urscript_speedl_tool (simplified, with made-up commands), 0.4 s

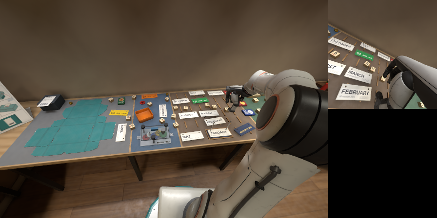R 415 534 579, 0 100 -1, 19 1 98, 34, tips 22 28 162, 22 105 163, 9 62 105, -14 57 94, -30 56 85. Base. Camera 1433, 0 69 72, 100 0 0

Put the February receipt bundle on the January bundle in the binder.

speedl(in_tool([-0.007, 0.037, 0.071, -0.01, 0.00, -0.82]), a=5)
rq_move(192)
set_thumb([0.000, 0.000, 0.000])
set_index([0.000, 0.000, 0.000])
set_middle([0.000, 0.000, 0.000])
set_ring([0.000, 0.000, 0.000])
set_little([0.000, 0.000, 0.000])
set_base([0.000, 0.000, 0.000])
